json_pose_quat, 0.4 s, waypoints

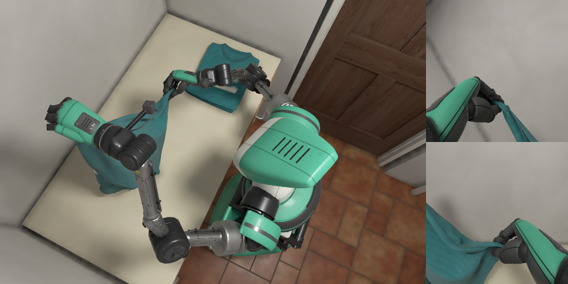R 510 -84 1208, 36 61 -71, 93 -25 25, 0, tips 14 41 125, 21 53 126, 6 52 126, -12 47 121, -28 49 110. L 578 209 1545, 78 0 -62, -62 1 -78, 0, tips 16 -47 123, 23 -55 127, 3 -47 125, -13 -47 122, -28 -49 109. Base. Camera 143 349 2187, 14 -33 -93, -90 -43 2
{"right": {"position": [0.510, -0.084, 1.208], "rotation": [0.127, -0.706, -0.598, -0.359], "gripper": 0.000, "thumb": [0.014, 0.041, 0.125], "index": [0.021, 0.053, 0.126], "middle": [0.006, 0.052, 0.126], "ring": [-0.012, 0.047, 0.121], "little": [-0.028, 0.049, 0.110]}, "left": {"position": [0.578, 0.209, 1.545], "rotation": [0.309, -0.633, 0.640, -0.306], "gripper": 0.000, "thumb": [0.016, -0.047, 0.123], "index": [0.023, -0.055, 0.127], "middle": [0.003, -0.047, 0.125], "ring": [-0.013, -0.047, 0.122], "little": [-0.028, -0.049, 0.109]}, "base": [0.000, 0.000, 0.000]}

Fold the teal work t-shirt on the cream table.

{"right": {"position": [0.505, -0.143, 1.248], "rotation": [0.059, -0.699, -0.649, -0.295], "thumb": [0.021, 0.081, 0.103], "index": [0.019, 0.030, 0.115], "middle": [0.005, 0.041, 0.120], "ring": [-0.012, 0.048, 0.121], "little": [-0.028, 0.050, 0.110]}, "left": {"position": [0.556, 0.232, 1.515], "rotation": [0.287, -0.643, 0.651, -0.281], "thumb": [0.020, -0.076, 0.105], "index": [0.018, -0.027, 0.113], "middle": [0.005, -0.037, 0.120], "ring": [-0.013, -0.048, 0.122]}, "base": [0.000, 0.000, 0.001]}
